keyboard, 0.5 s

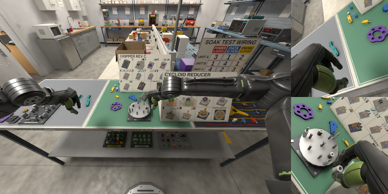R 42 401 375, 1 100 -1, -39 1 92, 7, tips 15 35 125, 24 58 125, 6 57 125, -10 43 56, -22 42 51. L -344 370 327, 0 100 1, 13 1 -99, 12, tips 15 -28 125, 15 -66 126, 6 -44 74, -10 -40 66, -21 -39 59. Base. Head 0 41. Camera 1400, 0 66 75, 100 0 0

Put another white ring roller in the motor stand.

R> a50 f2 w10 q3 x7 L> x1
